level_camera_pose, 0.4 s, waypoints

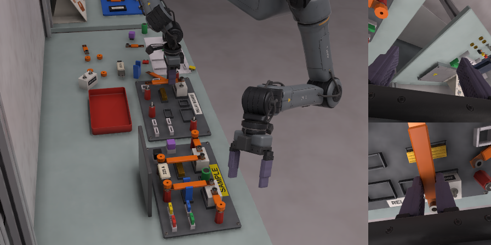R -7 998 1559, 0 100 0, -21 0 98, 22. L 209 861 872, -7 86 -51, 67 -34 -66, 94. Base. Camera 1098, 3 61 79, 100 -5 0
R498749640500600500479500598022 L552715468493586449567466434094 B500500500

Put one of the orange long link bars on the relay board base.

R498755640500600500479500598000
